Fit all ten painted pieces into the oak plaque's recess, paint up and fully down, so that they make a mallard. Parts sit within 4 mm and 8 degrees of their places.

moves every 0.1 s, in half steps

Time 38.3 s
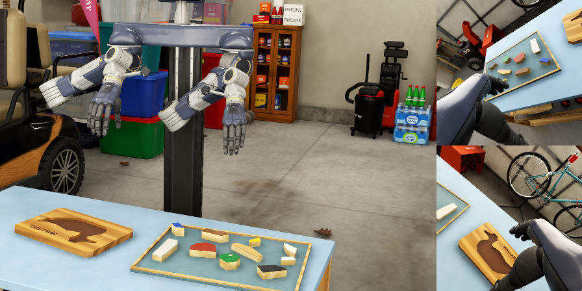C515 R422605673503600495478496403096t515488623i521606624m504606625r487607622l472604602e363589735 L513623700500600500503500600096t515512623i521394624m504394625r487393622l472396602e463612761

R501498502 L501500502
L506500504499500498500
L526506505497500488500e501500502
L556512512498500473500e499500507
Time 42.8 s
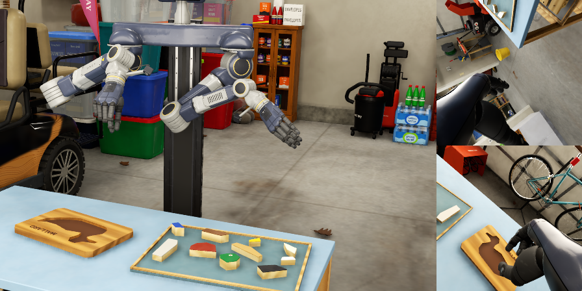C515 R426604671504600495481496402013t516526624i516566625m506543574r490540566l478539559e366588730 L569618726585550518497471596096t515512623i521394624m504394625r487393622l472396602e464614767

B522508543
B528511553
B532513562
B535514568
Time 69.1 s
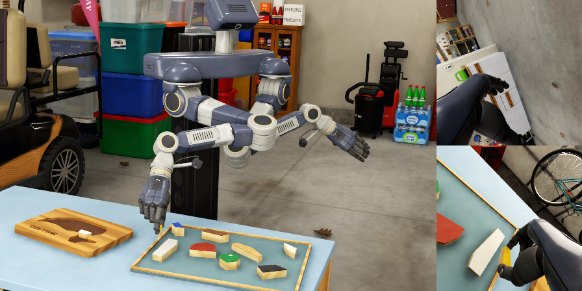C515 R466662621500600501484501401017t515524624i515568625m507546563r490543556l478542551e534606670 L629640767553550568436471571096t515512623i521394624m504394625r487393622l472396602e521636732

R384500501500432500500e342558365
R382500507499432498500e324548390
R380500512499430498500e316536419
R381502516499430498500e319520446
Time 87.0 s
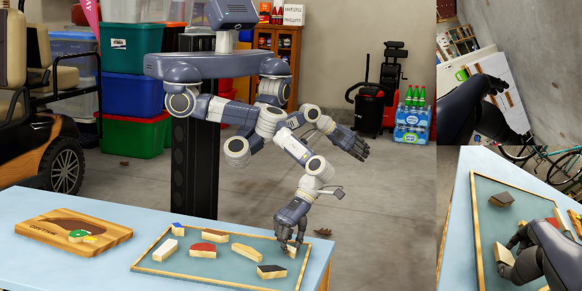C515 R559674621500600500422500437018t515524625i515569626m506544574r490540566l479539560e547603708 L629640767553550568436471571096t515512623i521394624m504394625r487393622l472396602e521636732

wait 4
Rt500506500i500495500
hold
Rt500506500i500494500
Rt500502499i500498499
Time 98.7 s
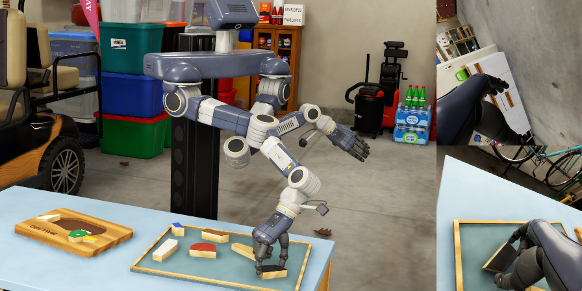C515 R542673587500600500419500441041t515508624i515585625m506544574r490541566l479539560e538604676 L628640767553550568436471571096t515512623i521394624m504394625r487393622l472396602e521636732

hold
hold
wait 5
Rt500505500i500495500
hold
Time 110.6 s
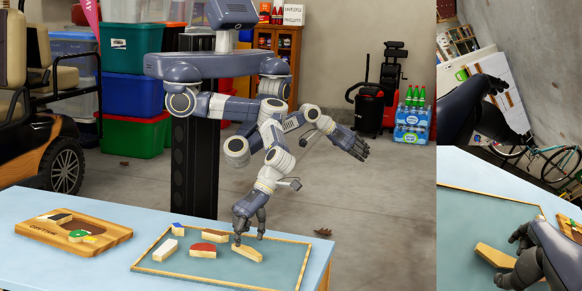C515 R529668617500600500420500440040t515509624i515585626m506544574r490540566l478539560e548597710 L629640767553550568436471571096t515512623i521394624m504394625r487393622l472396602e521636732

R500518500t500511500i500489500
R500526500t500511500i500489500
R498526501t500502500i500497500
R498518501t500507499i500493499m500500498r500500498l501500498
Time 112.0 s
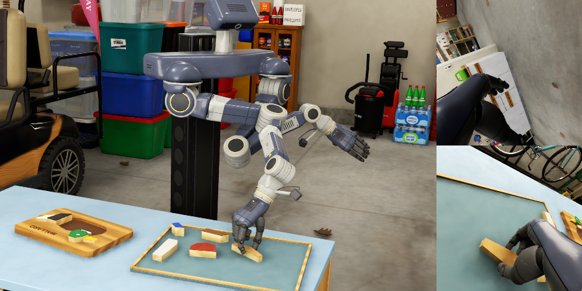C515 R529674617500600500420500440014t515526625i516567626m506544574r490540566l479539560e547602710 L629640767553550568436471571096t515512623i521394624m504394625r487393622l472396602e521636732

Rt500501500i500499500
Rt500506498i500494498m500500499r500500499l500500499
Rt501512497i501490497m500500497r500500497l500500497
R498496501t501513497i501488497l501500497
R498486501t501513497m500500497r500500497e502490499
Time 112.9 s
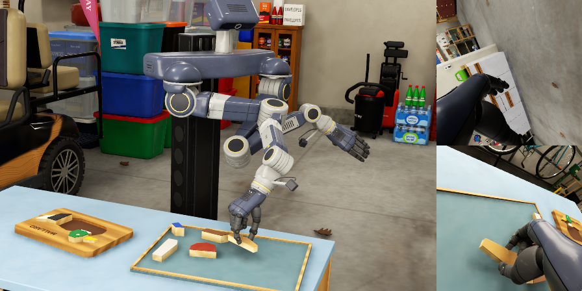C515 R525666617500600500415500448012t515528624i516566625m506544568r490540560l479540554e548597709 L629640767553550568436471571096t515512623i521394624m504394625r487393622l472396602e521636732

R424468498500544500500
R400478499500560500500m500500497r500501497l500501498e495492439
R380490501500570500500e489494420
R370496505500574500500e482502412
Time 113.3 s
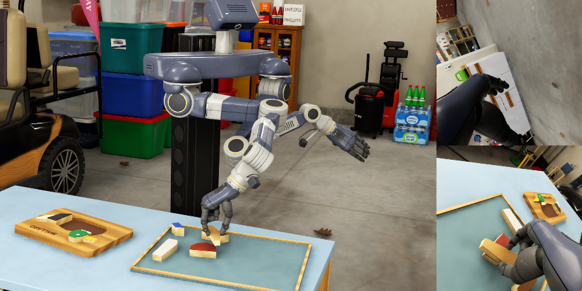C515 R502662617500600500400500492012t515528624i516566625m506544564r490541557l478541552e547595697 L629641767553550568436471571096t515512623i521394624m504394625r487393622l472396602e521636732

R372498509500576500500m500501498r500501499l500501499e473506405
R374498514500576500500e465502402
R375500516501576502500e454502398
R375500520501576502500r499501499e440506393
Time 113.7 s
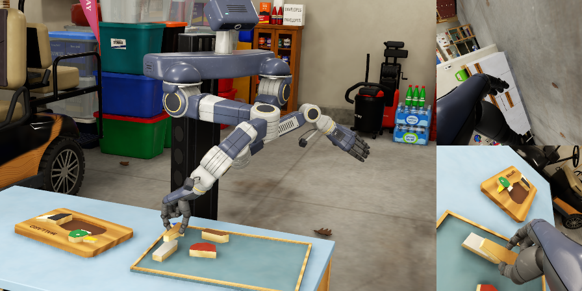C515 R474662619500600500413500549012t515528624i516566625m506545563r490542556l478542551e539596676 L628640767553550568436471571096t515512623i521394624m504394625r487393622l472396602e521636731

R375498522500576500500e428506395
R375498527500574500500e417502400
R377500532500574500500e403500403
R379498536500574500500e388498409
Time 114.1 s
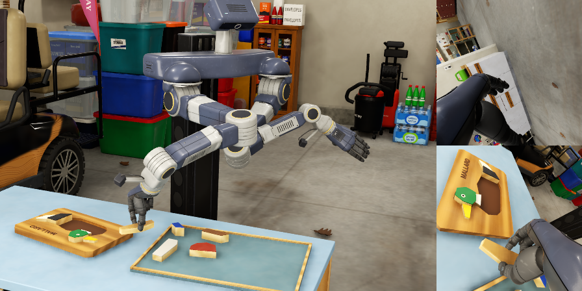C515 R447662625500600500454500589012t515528624i516566625m506545563r490542556l478542551e521596654 L628640767553550568436471571096t515512623i521394624m504394625r487393622l472396602e521636732

R378498539500576500500e375496419
R377498543498576501500e362496431
R379498547498574501500e354500447
R379498549498574501500e345498463
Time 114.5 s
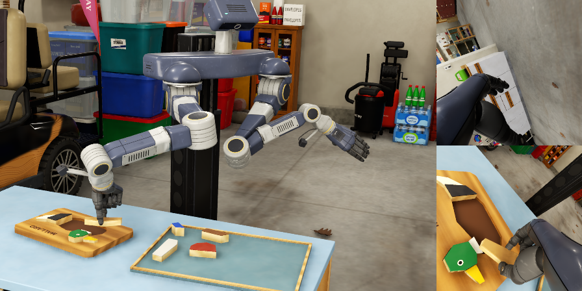C515 R420662634500600500510500600012t515528624i516566625m506545563r490542556l478542551e492596639 L628640767553550568436471571096t515512623i521394624m504394625r487393622l472396602e521636732

R381500552500574500500e340498483
R397502550500564500500e353500499
R416506543498552501500
R442514532498538501500
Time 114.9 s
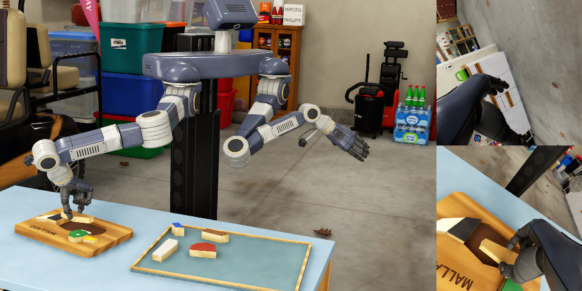C515 R399664643500600500553500585012t515528624i516566625m506545563r490542556l478542551e460596638 L628640767553550568436471571096t515512623i521394624m504394625r487393622l472396602e521636731

R464516523498524501500
R483510511498512501500
hold
hold
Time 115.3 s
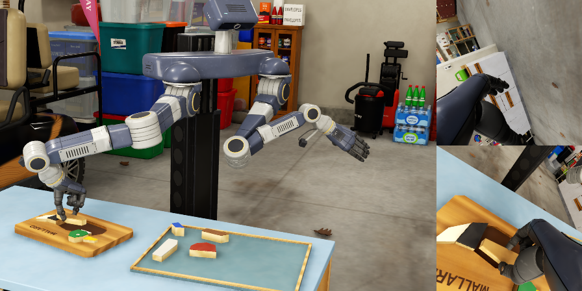C515 R395666645500600500559500580012t515528624i516566625m506545563r490542556l478542551e452597640 L628640767553550568436471571096t515512623i521394624m504394625r487393622l472396602e521636731

hold
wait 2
R501498504
hold
hold
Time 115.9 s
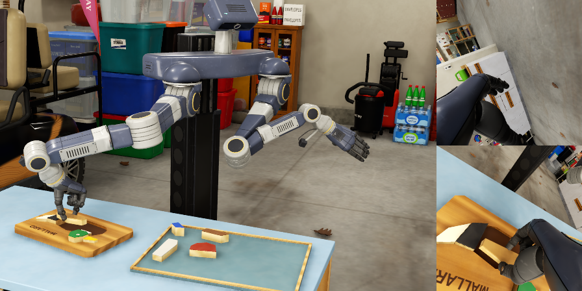C515 R395666645500600500559500581012t515528624i516566625m506545563r490542556l478542551e453597639 L628640767553550568436471571096t515512623i521394624m504394625r487393622l472396602e521636732

hold
R499502503
R498508505501502497500
R498510505
R499510503
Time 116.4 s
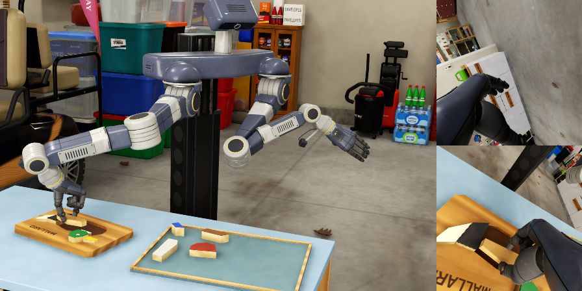C515 R395667646501600500560499580012t515528624i516566625m506545563r490542556l478542551e451598640 L628640767553550568436471571096t515512623i521394624m504394625r487393622l472396602e521636732

R501512502
R501514504
R501516504
R501516502
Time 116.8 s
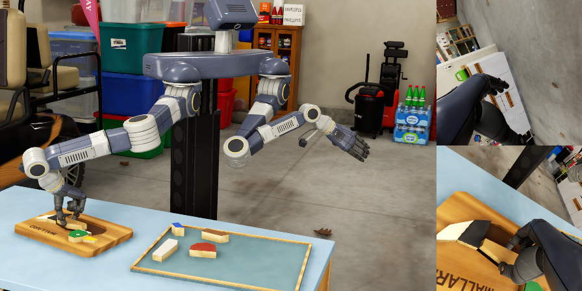C515 R395671646501600501560499580012t515528624i516566625m506545563r490542556l478542551e451600640 L628640767553550568436471571096t515512623i521394624m504394625r487393622l472396602e521636731

R497508499e493498503
R497502497500502500500
R497502499
R499504503
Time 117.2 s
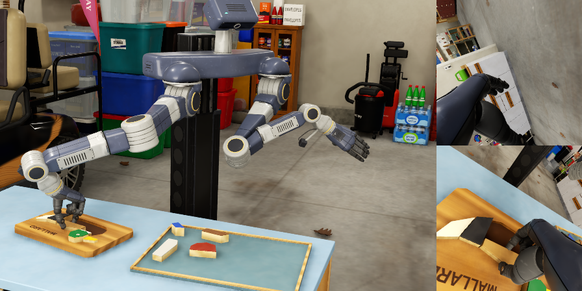C515 R395672645501600501561499579012t515528624i516566625m506545563r490542556l478542551e449600641 L628640767553550568436471571096t515512623i521394624m504394625r487393622l472396602e521636732

hold
hold
hold
R501496502t501506499i500494499
Rt500499500i500499500
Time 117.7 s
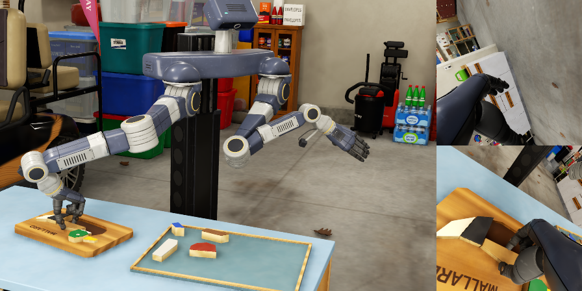C515 R395673645501600501561499579013t515528624i516567626m506545563r490542556l478542551e449600641 L628640767553550568436471571096t515512623i521394624m504394625r487393622l472396602e521636732

Rt500498500i500501500
R501496502t500497500i501503500
R501490502t500497500i500504500
R503482501498498501500t500493500i500507500m500499503r500499502l500499502
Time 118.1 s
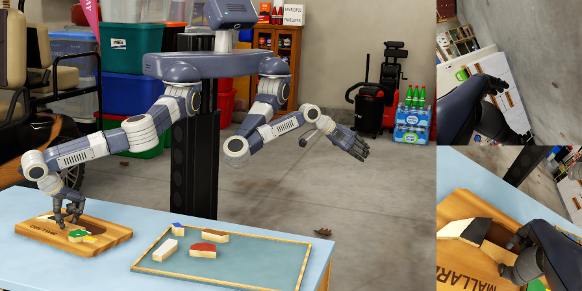C515 R395671645501600500561499580018t515524624i516570626m506545563r490542556l478542551e449600641 L628640767553550568436471571096t515512623i521394624m504394625r487393622l472396602e521636732

R513472499498490501500m500499507r501497503l500498504
R527466493500482500500i499504500m500498507r500499506l500499503
R549462482500466500500m500500506r500499504l501498503e581484480
R569464474500452500500m500500505r500500503l501498503e607484481
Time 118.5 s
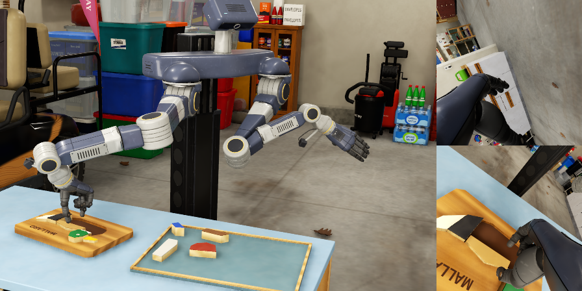C515 R403664642501600500543500590025t515519624i515575626m506543571r490540562l478539555e460597638 L628640767553550568436471571096t515512623i521394624m504394625r487393622l472396602e521636732

R593472464501436502500r500500502l501499503e641492491
R613484459501422502500r500500502e668502510
R621492458502416499500m500500501r500500502l501500502e670502531
R621496458502416499500r500500502e658504550
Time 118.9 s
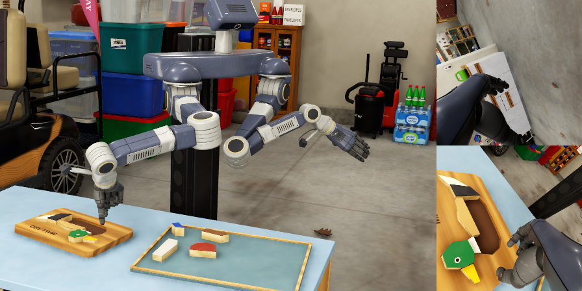C515 R424661634500600500494500600026t515519624i515575626m506543574r490540564l479539558e495596640 L628640767553550568436471571096t515512623i521394624m504394625r487393622l472396602e521636732

R620498456500416500500r500500502l500500501e645504566
R620498456500416500500l500501501e632506581
R620502456500416500500e612502586
R616506457500418500500e594504589
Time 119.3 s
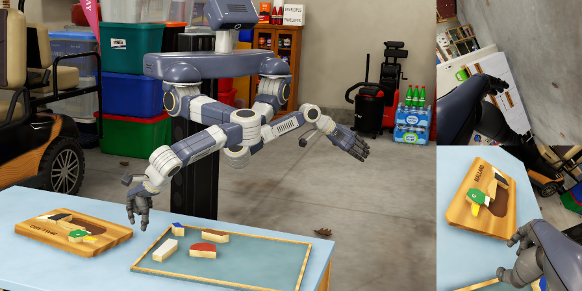C515 R453662622500600500429500571026t515519624i515575626m506543574r490540566l479539560e524596656 L628640767553550568436471571096t515512623i521394624m504394625r487393622l472396602e521636732

R604516463500428500500e572508581
R585524470500442500500
R558524479499458498500
R536520488499474498500
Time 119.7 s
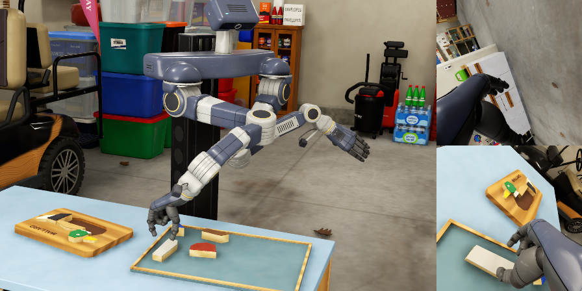C515 R470667616500600501407500538026t515519624i515575626m506543574r490540566l479539560e536599671 L628640767553550568436471571096t515512623i521394624m504394625r487393622l472396602e521636732

R517510495499488498500
R506502500
R500498500498500501500
hold
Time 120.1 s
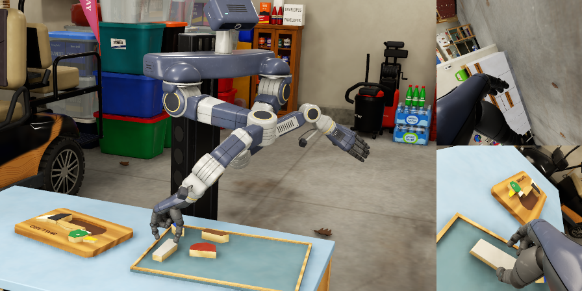C515 R471667615500600500406500535026t515519624i515575626m506543574r490540566l479539560e537600673 L628640767553550568436471571096t515512623i521394624m504394625r487393622l472396602e521636732

R499498503500500500500
hold
R499500503
R498510501
R499520503
R499526503
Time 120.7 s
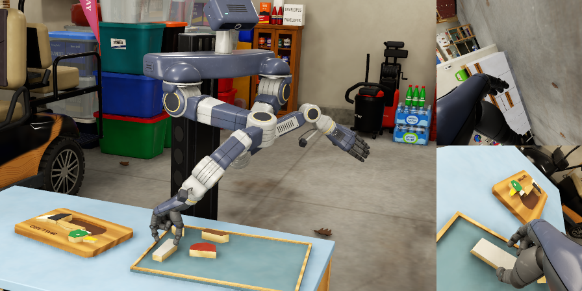C515 R471670616500600500406500534026t515519624i515575626m506543574r490540566l479539560e536602673 L628640767553550568436471571096t515512623i521394624m504394625r487393622l472396602e521636732

R499526503e497506497
R499518503e496504495
R501508502
hold
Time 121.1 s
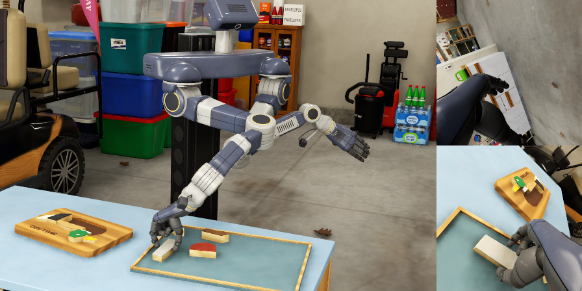C515 R471674616500600500406500535026t515519624i515575626m506543574r490540566l479539560e536603672 L628640767553550568436471571096t515512623i521394624m504394625r487393622l472396602e521636732

R501500502
hold
hold
R498498501t500504500i500494500
Rt500505500
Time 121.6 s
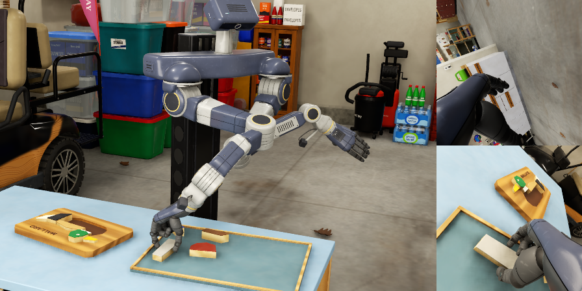C515 R471674615500600500406500535023t515520624i515573626m506543574r490540566l479539560e536603672 L628640767553550568436471571096t515512623i521394624m504394625r487393622l472396602e521636732

Rt500505500i500494500
Rt500504500i500495500
Rt500502500i500495499
Rt500507499i501491498m500500498r500501499l500500498
Rt501512497i502487496m500500497r500500497
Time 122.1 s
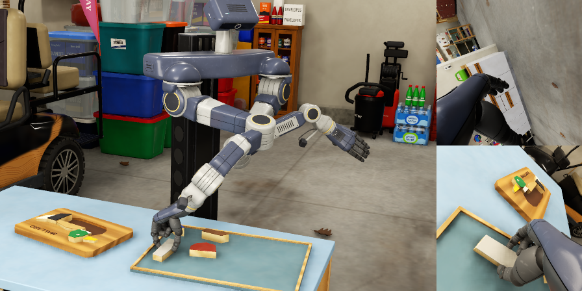C515 R471674615500600500406500535019t515522625i515569626m506543573r490540565l479539559e536603672 L628640767553550568436471571096t515512623i521394624m504394625r487393622l472396602e521636732

Rt501513497i502487497m500500497l501500497
R501496502t501515497i501486497m500500497r500500497
R499486503m500500497r500500497l501501497
R497472503m500500497r500500497
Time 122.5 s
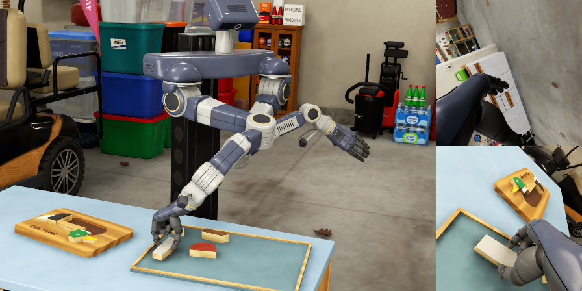C515 R471673615500600500406500535018t515523624i515568626m506543569r490540562l479539556e536603672 L628640767553550568436471571096t515512623i521394624m504394625r487393622l472396602e521636732

R487462505500494500500t501514497i502486496m500500497r500500497l500500498
R471458508500486500500m500500497r500500497l500500498
R450462514500474500500e504476500
R431468521500464500500m500500497r500501498l500501498e504472499
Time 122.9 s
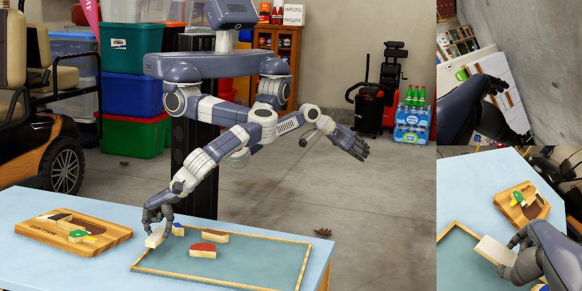C515 R463664617500600500402500520018t515523625i515568625m507543566r490540558l479540553e537599673 L628640767553550568436471571096t515512623i521394624m504394625r487393622l472396602e521636732

R407478531499452498500e497468488
R393488539500444500500e485452469
R410494539499452503500m500501499r499501499l500501499e477440460
R435498533499464503500
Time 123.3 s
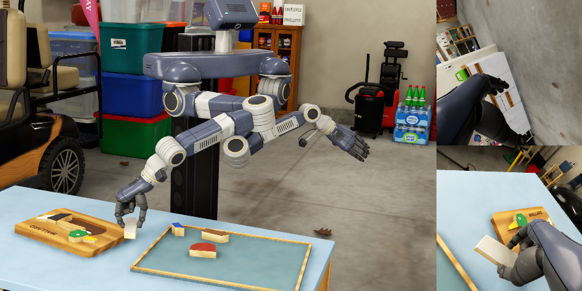C515 R445662624501600501401501488018t515523625i515568625m507544564r490541557l479541552e534588667 L628640767553550568436471571096t515512623i521394624m504394625r487393622l472396602e521636732

R449500529498470501500
R449500529500472500500t500514497m500501499r500501499
R449498534501472502500e461492462
R448498538501470502500e476554473
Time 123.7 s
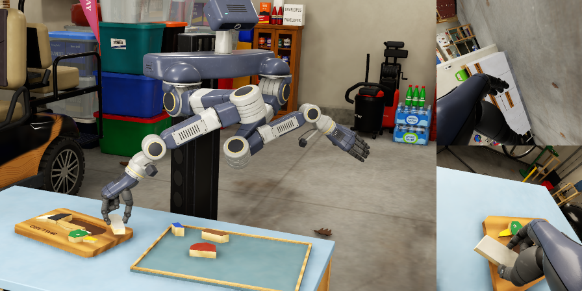C515 R432663631501600501407501464018t515523625i515568625m507545562r490542556l478542551e526579658 L628640767553550568436471571096t515512623i521394624m504394625r487393622l472396602e521637732

R448498538500470500500e478594477
R449498534498468501500e464604476
R438498544498462501500
R422498564498450501500
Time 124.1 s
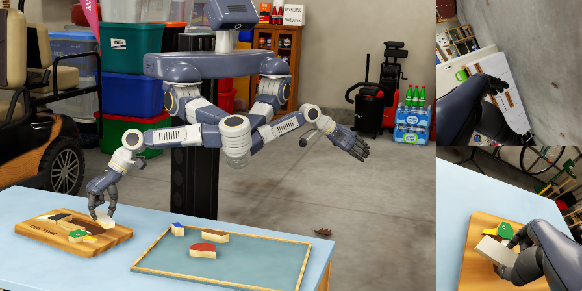C515 R419662640500600501420501440018t515523625i515568625m507545562r490542556l478542551e517601651 L629640767553550568436471571096t515512623i521394624m504394625r487393622l472396602e521636732

R416502575498444501500e344592444
R424510574498450501500e338570462
R442516560499460498500e364554484
R464518545499472498500e405538500
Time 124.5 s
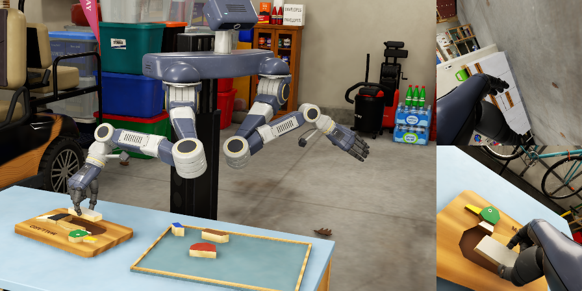C515 R405664653500600501443500418018t515523625i515568625m507545562r490542556l478542551e485618643 L628640767553550568436471571096t515512623i521394624m504394625r487393622l472396602e521637732

R482514529499484498500
R493508514
hold
hold
hold
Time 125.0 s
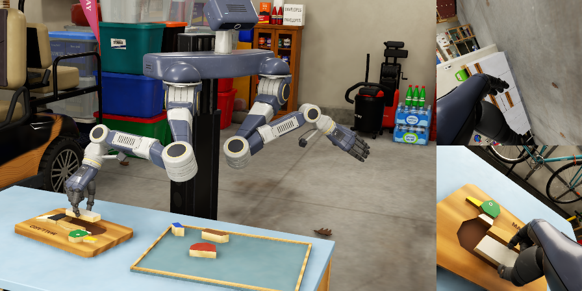C515 R403667656500600500449501414018t515523625i515568625m507545562r490542556l478542551e478621644 L628640767553550568436471571096t515512623i521394624m504394625r487393622l472396602e521637732

R498498501498500501500
R498500501499502503500
R500506500
R501508502500500500500
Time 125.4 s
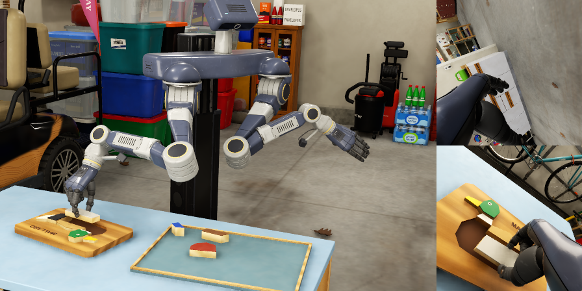C515 R402667656499600500448500415018t515523625i515568625m507545562r490542556l478542551e478621644 L628640767553550568436471571096t515512623i521394624m504394625r487393622l472396602e521637732

R501512502
R499514503
R501516502
R501516502
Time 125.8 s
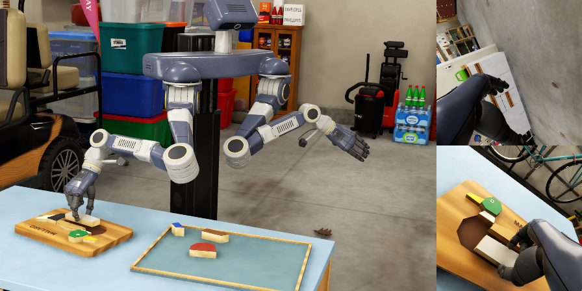C515 R402671656500600500448500414018t515523625i515568625m507545562r490542556l478542551e479622645 L628640767553550568436471571096t515512623i521394624m504394625r487393622l472396602e521637732

R500508504
R500502506
R500502506
R500502504
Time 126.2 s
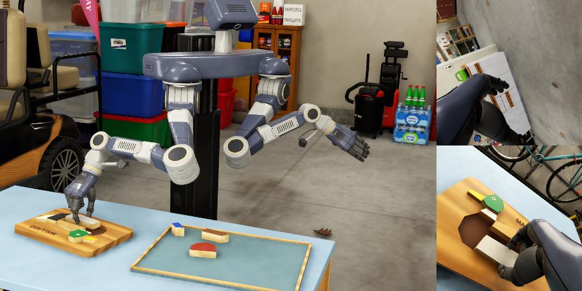C515 R402672657500600500448500414018t515523625i515568625m507545562r490542556l478542551e479623645 L628640767553550568436471571096t515512623i521394624m504394625r487393622l472396602e521637732

hold
R501500502
hold
hold
